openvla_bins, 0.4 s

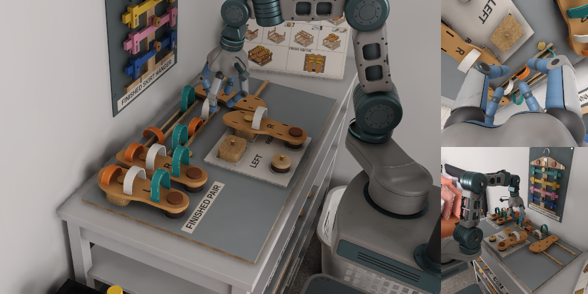R 1 -132 1398, -16 74 65, -90 -37 21, 34, tips 0 -26 157, 47 0 158, 0 27 158, -47 0 158. Base. Camera 876, 6 -81 -59

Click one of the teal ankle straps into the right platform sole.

61 156 120 114 140 116 54 128 128 128 128 128 128 128 128 128 128 128 128 128 128 128
